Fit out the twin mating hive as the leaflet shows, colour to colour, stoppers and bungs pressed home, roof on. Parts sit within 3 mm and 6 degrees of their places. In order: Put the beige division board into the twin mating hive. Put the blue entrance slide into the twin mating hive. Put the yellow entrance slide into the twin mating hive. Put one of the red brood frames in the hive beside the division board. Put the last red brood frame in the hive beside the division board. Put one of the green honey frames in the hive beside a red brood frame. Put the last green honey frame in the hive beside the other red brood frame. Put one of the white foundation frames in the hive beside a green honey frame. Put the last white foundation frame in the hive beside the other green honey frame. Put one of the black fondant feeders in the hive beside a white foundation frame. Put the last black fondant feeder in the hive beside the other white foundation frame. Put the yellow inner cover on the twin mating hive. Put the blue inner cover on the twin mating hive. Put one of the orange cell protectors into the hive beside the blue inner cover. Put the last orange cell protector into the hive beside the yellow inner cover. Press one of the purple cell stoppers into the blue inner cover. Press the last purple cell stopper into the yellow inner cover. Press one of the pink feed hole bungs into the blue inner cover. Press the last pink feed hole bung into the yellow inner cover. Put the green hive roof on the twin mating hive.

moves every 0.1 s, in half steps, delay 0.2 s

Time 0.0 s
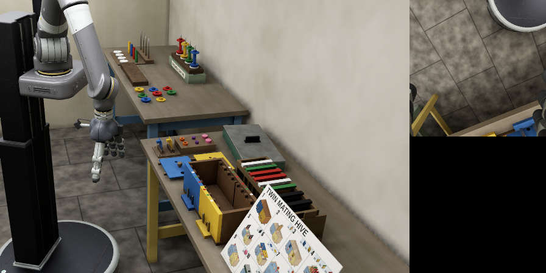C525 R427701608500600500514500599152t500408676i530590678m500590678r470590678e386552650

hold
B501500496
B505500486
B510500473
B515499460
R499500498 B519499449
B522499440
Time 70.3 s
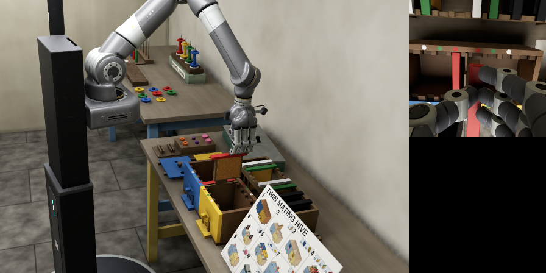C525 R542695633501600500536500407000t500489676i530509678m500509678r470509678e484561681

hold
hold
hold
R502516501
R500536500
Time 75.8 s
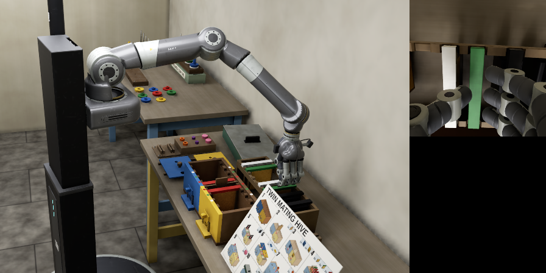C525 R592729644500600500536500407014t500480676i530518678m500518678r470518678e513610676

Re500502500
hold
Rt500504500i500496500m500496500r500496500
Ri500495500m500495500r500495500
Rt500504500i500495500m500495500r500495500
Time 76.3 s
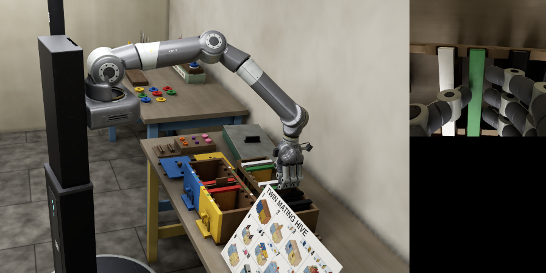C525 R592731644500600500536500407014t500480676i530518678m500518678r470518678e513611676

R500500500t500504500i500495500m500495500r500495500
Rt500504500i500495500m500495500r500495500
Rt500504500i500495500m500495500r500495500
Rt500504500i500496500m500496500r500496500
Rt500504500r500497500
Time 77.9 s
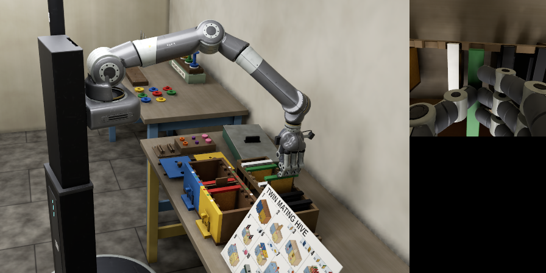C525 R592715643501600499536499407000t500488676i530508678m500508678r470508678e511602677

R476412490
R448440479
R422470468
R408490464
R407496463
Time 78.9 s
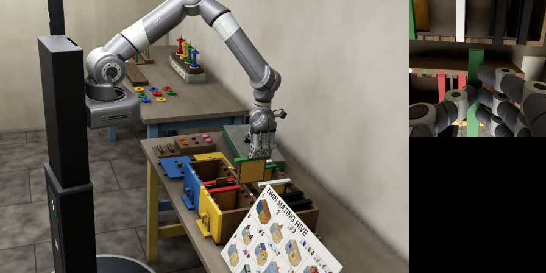C525 R558693630501600500536499407000t500488676i530508678m500508678r470508678e493569679

R430512470
R457520483
R483524494
R498516499
hold
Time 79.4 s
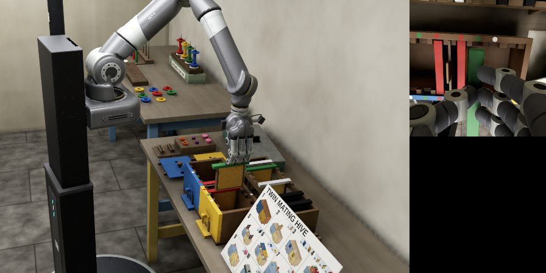C525 R540697623501600500536500407000t500488676i530508678m500508678r470508678e487561675

hold
hold
R500518500
R500540500
R500564500
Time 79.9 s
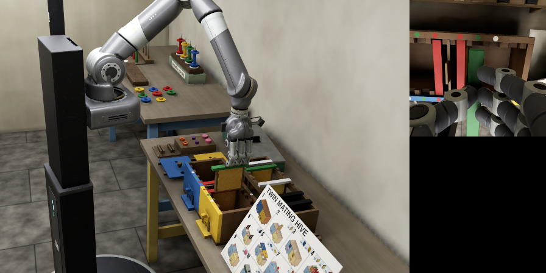C525 R540699623500600500536499407000t500488676i530508678m500508678r470508678e488562675

R501580498
R501584498
R501576498
R498556499
R499538502
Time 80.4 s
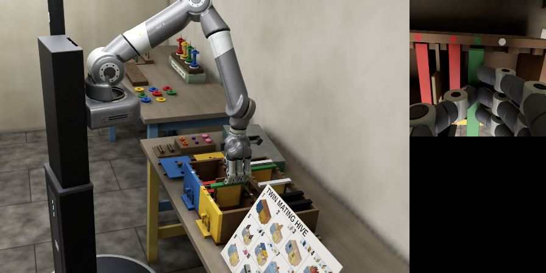C525 R540719622500600500536500407000t500488676i530508678m500508678r470508678e498573672

R499528502e513522500
R500524500
R499514502
hold
hold
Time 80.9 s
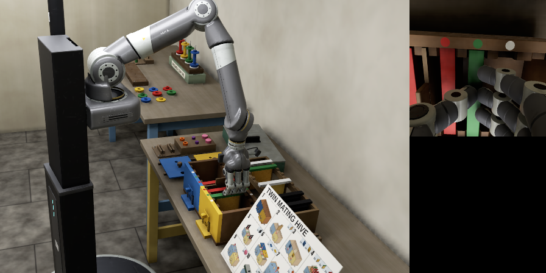C525 R540729622500600499536500407000t500488676i530508678m500508678r470508678e504581670

hold
R500500500
Rt500515492i500493496m500493496r500493496
Rt500502497i500502498m500502498r500502498
Rt500493500i500508500m500508500r500508500
Rt500492501i500509501m500508501r500509501
Ri500508501m500507501
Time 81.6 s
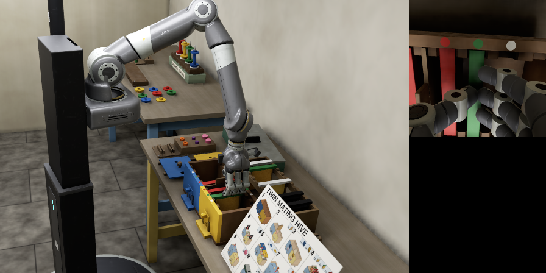C525 R540729622500600500536500407000t500488674i530511677m500511677r470511677e504581670

Ri500503500
Ri500501500r500501500
R500496500
R500480500
R503462504
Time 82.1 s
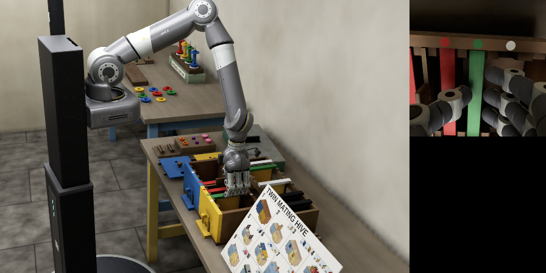C525 R540729622500600500536500407013t500481676i530517678m500517678r470517678e504581670

R511446519
R524438538
R539458561
R551484578
R556498585
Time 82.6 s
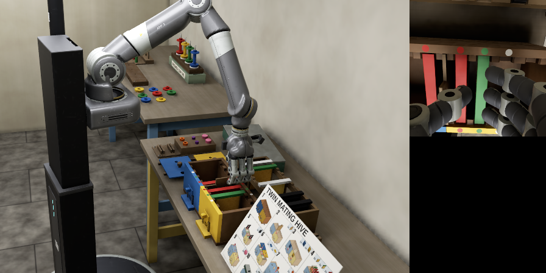C525 R545716630501600500536499407014t500481676i530518678m500518678r470517678e497574678

R556502585
R554502584
R554502584
R556502585
R554502584e499538539
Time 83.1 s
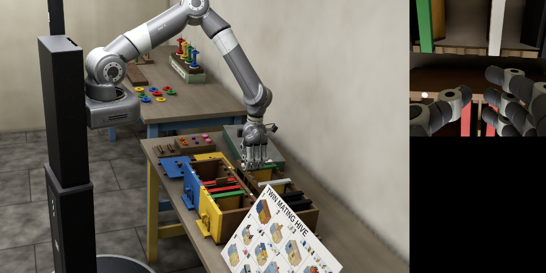C525 R559716652500600499536499407014t500480676i530518678m500518678r470517678e496580689

R554502584
R554504584
R545520571
R535538555
R521542530
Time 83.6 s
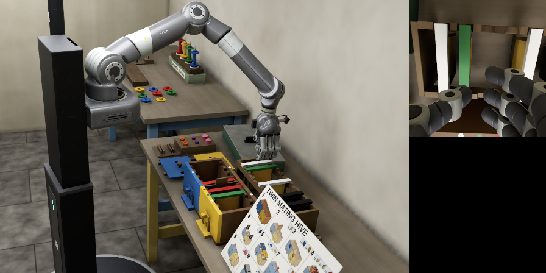C525 R574717675500600499536499407014t500480676i530518678m500518678r470517678e496591699

R508532511
R502516501
R499504497
hold
hold
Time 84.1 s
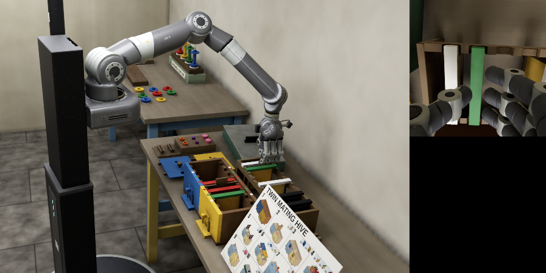C525 R578725681500600499536499407014t500480676i530518678m500518678r470517678e498600701

R500514500
R500526500
R499528497
R501520498
R500512500
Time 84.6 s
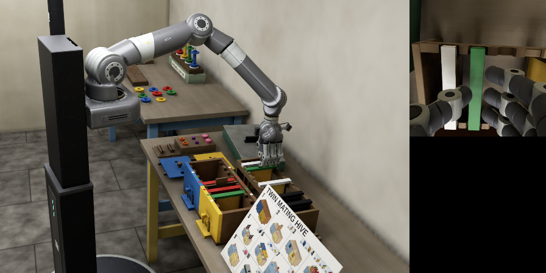C525 R578729681500600499536500407014t500480676i530518678m500518678r470517678e499602701

hold
hold
Rt500505500i500496500m500495500r500496500
Ri500495500r500495500
R500500500t500506500i500495500m500495500r500495500
Rt500506500i500495500m500494500r500494500
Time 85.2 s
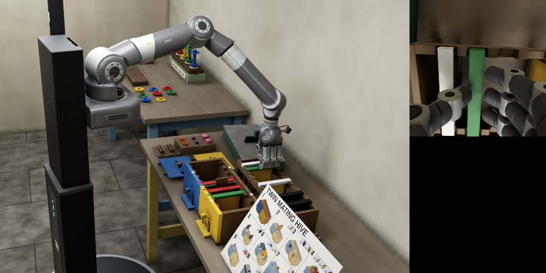C525 R578731681500600500536500407012t500481676i530517678m500517678r470517678e500604700

Rt500506500i500495500m500494500r500495500
Rt500505500i500495500m500495500r500495500
Rt500504498i500498499m500498499r500498499
Rt500511495i500495498m500493497r500494498
Rt500519490i500490495m500489495r500490495
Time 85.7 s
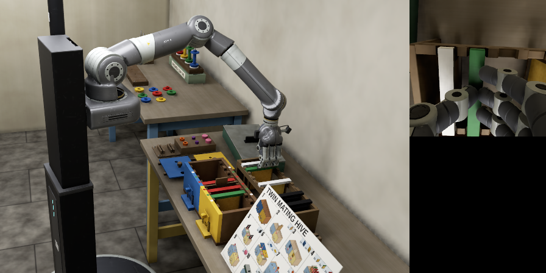C525 R578731681500600500536500407000t500489676i530509678m500509679r470509679e500604700

Rt500524487i500487494m500487494r500487494
hold
R500498500
R500482500
R500462500
R500434500
R498414499
R500404500e477448502
R499402497e475450501
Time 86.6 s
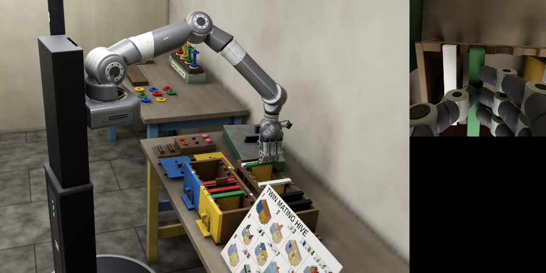C525 R578723681500600500536499407000t500489676i530509678m500509678r470509678e498598701

R489402495
R476410486
R450440471
R426472459
R416490454
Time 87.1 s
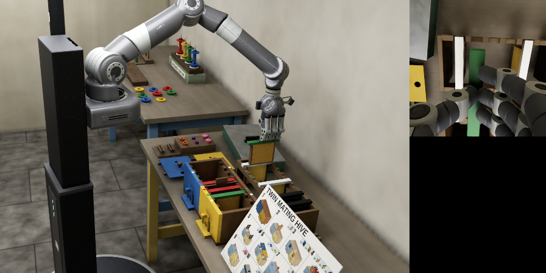C525 R575697679501600500536499407000t500489676i530509678m500509678r470509678e490582700

R413496451
R413498451e465456490
R413498451e466460488
R413500451
R415500452
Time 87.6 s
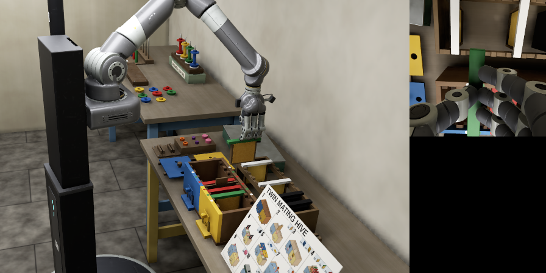C525 R552693667501600500536500407000t500489676i530509678m500509678r470509678e478566697

R422504455
R433512463
R458522477
R485524490
R496516498
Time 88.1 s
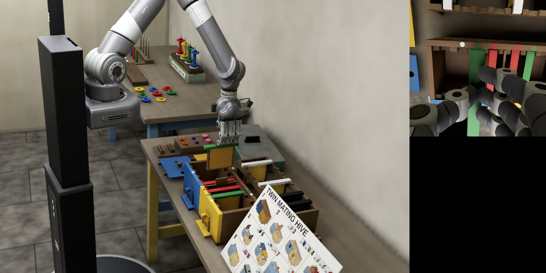C525 R530695654501600500536500407000t500489676i530509678m500509678r470509678e471555691

hold
hold
R500498500
R503502499
R502518501
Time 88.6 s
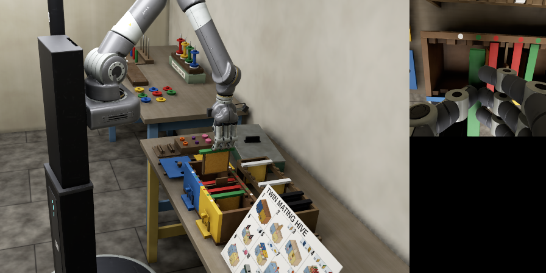C525 R528698653500600500536499407000t500489676i530509678m500509678r470509678e472556691

R500538500
R500562500
R500580500
R500582500
R500576500e549550500
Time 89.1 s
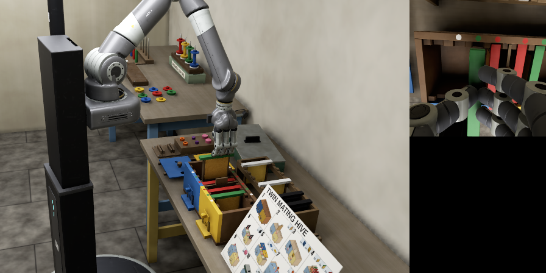C525 R528707653500600499536500407000t500489676i530509678m500509678r470509678e478561691

R498558499
R500540500
R498528499
R498522499
R499512502
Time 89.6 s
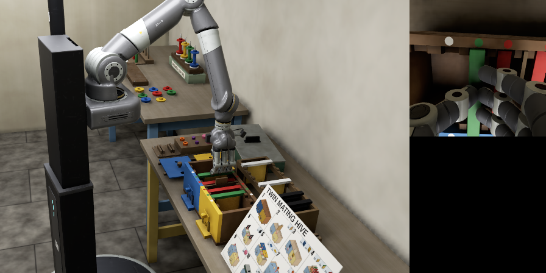C525 R528726653500600499536500407000t500489676i530509678m500509678r470509678e490573690

R500502500
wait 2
R500500500t500521489i500489495m500489495r500489495
Rt500510494i500497497m500496497r500497497
Rt500496498i500505499m500505499r500505499
Rt500491500i500508500m500508500r500508500
Rt500490501i500508501r500509501
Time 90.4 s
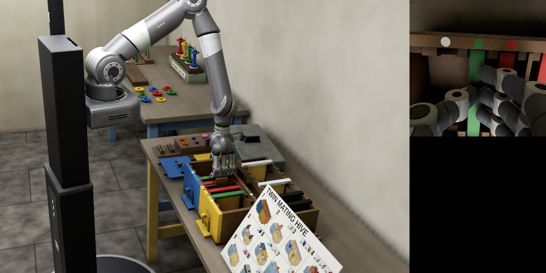C525 R528729653500600499536499407000t500489676i530509678m500509678r470509678e492575690

Rt500493501i500505501r500505501
hold
Rt500499500
R500490500
R500472500
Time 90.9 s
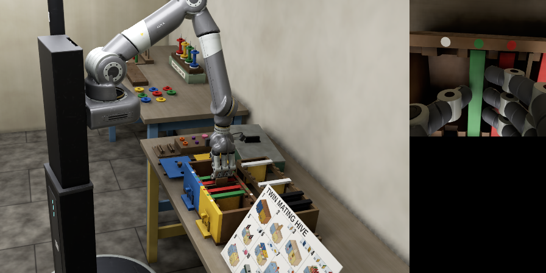C525 R528729653500600499536499407013t500480676i530517678m500517678r470518678e492575689

R509452509
R525438521
R548448539
R565474554
R577494562
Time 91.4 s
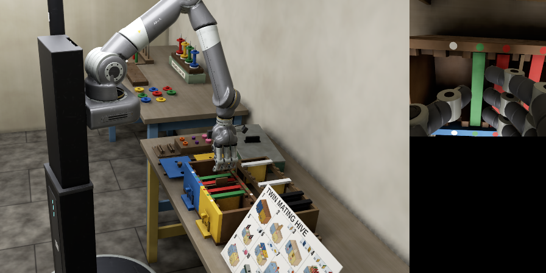C525 R531719655501600500536500407014t500480676i530517678m500517678r470518678e486570692

R580502564
R580502564
R579502565
R580502564e515552523
R580502564e518552518
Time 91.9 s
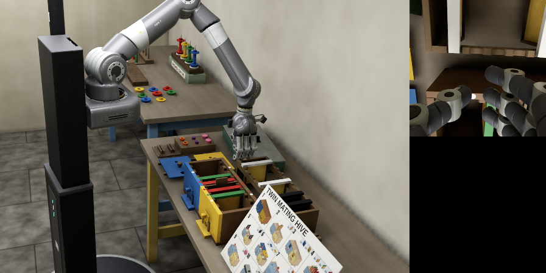C525 R551716672500600499536499407014t500480676i530518678m500517678r470518678e486578701

R572512558e523554511
R560530550e526558506
R541540534e524552501
R519538516e516536499
R505526503e506518501
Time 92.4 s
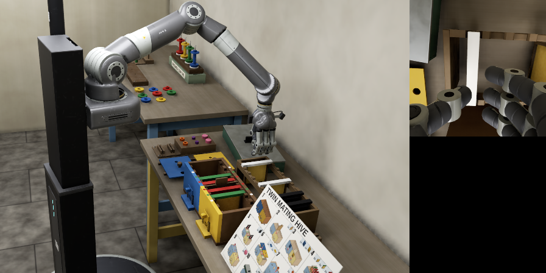C525 R571719688499600499536499407014t500480676i530518678m500517678r470518678e492594706

hold
hold
hold
R498514499
R500526500
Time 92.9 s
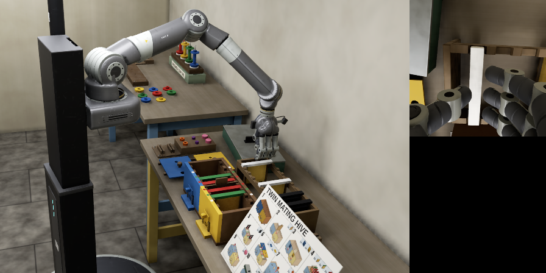C525 R574725690500600499536499407014t500480676i530518678m500517678r470518678e494600706

R501528498
R501522498
R498512499
hold
hold
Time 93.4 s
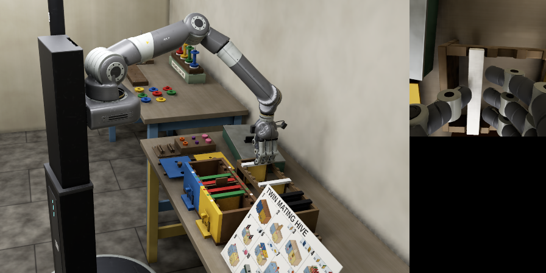C525 R574731690500600499536500407014t500480676i530518678m500517678r470518678e496603706

Rt500504500i500496500m500495500r500495500
Rt500505500i500495500m500494500r500494500
Ri500495500m500494500r500494500
Rt500505500i500495500m500494500r500494500
Rt500505500i500495500m500494500r500494500
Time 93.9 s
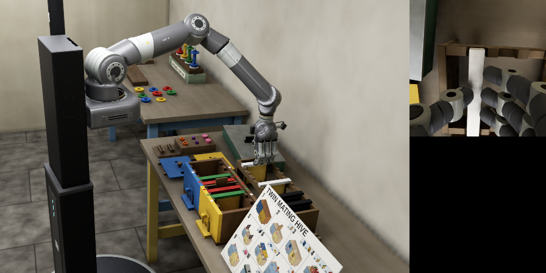C525 R574731690500600500536500407006t500483676i530514678m500513678r470513678e496603706

Rt500505500i500495500
Rt500505500i500496500
R500502500t500505498i500498499m500496498r500497498
Rt500513493i500494497m500491496r500492496
Rt500521489i500490495m500487494r500488494
Rt500523488i500489495m500486494r500487494
R500498500
R500482500
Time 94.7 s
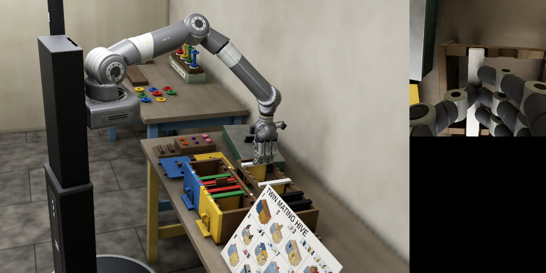C525 R574731690500600500536500407000t500488676i530508678m500508679r470508678e496603706

R500462500
R500436500
R500416500
R500404500
R498402499
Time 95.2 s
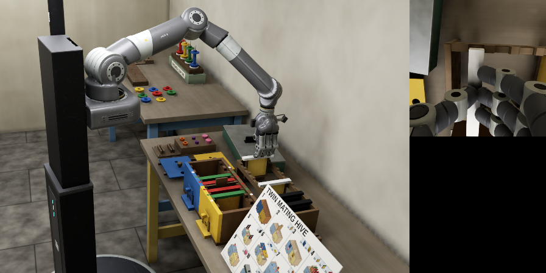C525 R574720690500600500536499407000t500488676i530508678m500508679r470508678e494598706

R489404495
R476412486e466442497
R450442471e459442498
R425474457e458442495
R415492452e457446492
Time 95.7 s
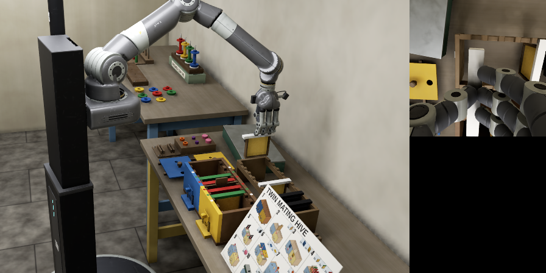C525 R568694687501600500536499407000t500488676i530508678m500508679r470508678e483577704

R414498449e461450490
R413500451e463454484
R415500452e464454482
R414500449e466458479
R415500450e467460477
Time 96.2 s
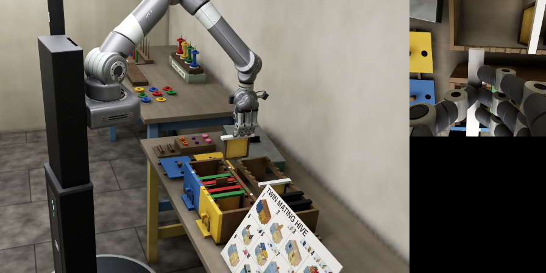C525 R546693674501600500536500407000t500488676i530508678m500508679r470508678e473565702

R422506455
R434512461
R460522476
R485526490
R496518498
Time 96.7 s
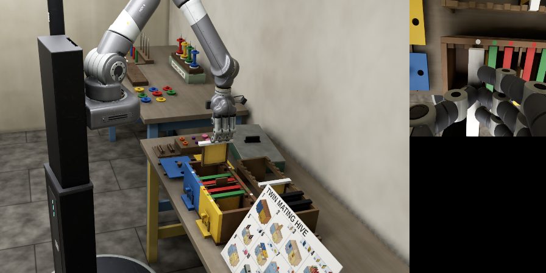C525 R526695662501600500536500407000t500488676i530508678m500508679r470508678e466555695

hold
hold
hold
R502518501
R500540500
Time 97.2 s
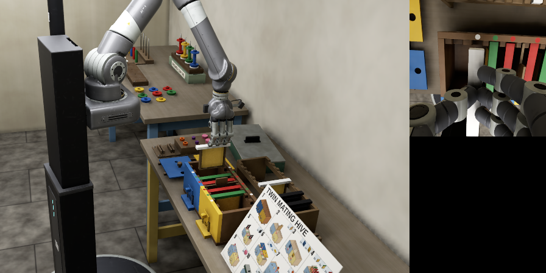C525 R525698661500600500536499407000t500488676i530508678m500508679r470508678e467556695

R501566498
R501582498
R500584500
R500576500
R498558499
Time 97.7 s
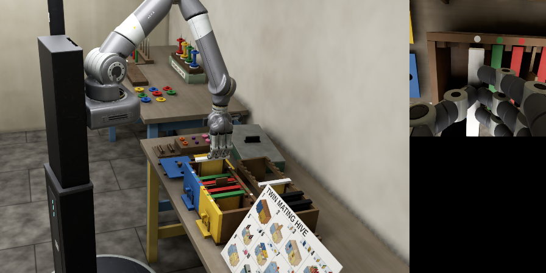C525 R525715661500600499536499407000t500488676i530508678m500508679r470508678e477563695

R500540500e525526499
R500530500e518520500
R498524499e515516496
R500512500e508508497
R500502500e503502499
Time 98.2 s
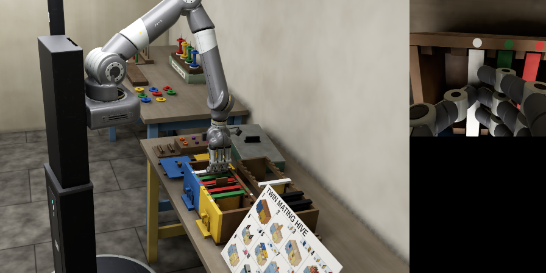C525 R525729661500600499536499407000t500488676i530508678m500508679r470508678e488574695

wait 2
Rt500522488
Rt500516492i500494497m500492496r500492496
Rt500503497i500503499m500502498r500502498
Rt500494499i500509500m500509499r500509499
Rt500492500i500509500m500509500r500510500
R500500500i500507501
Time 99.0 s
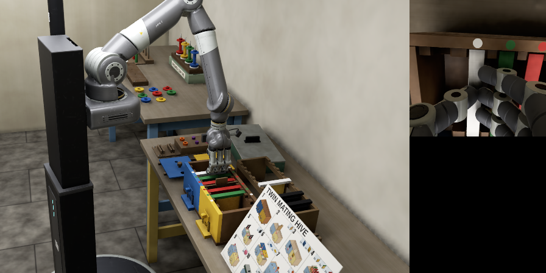C525 R525729661500600499536499407000t500488675i530511677m500511677r470510677e488574695

Rr500503501
hold
R500496500
R500480500
R505460498
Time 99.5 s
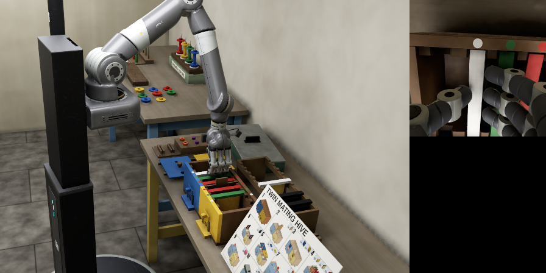C525 R525729661500600499536499407013t500480676i530518678m500517678r470518678e488574695

R527442495
R553438492
R580460490
R600488487
R608502484
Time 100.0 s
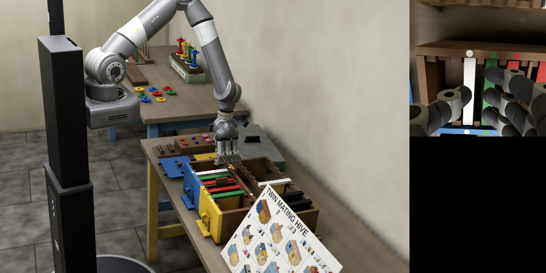C525 R536716660500600500536500407014t500480676i530518678m500517678r470518678e484570695

R608502484
R607500486
R607502486
R607502486501500498500
R605504485
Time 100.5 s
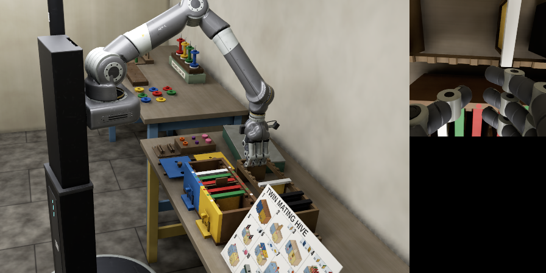C525 R563716656499600499536500407014t500480676i530518678m500517678r470518678e495582693

R594518486e544570470
R576536490
R545542495
R517536497
R503520499
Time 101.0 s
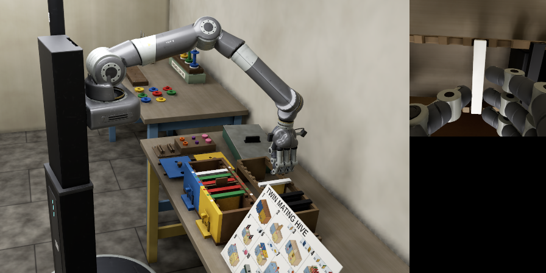C525 R588721653499600499536500407014t500480676i530518678m500517678r470518678e508601685

hold
hold
R499512502
R497524501
R498528499
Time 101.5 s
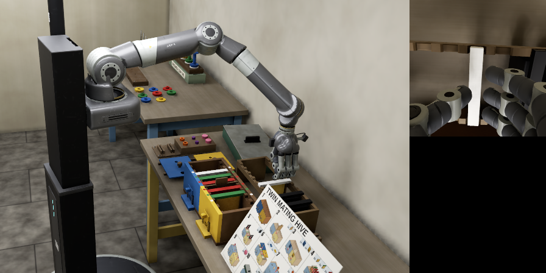C525 R589725653500600500536500407014t500480676i530518678m500517678r470518678e509605683

R501522498
R500512500
R500504500
hold
Rt500504500i500496500m500496500r500495500
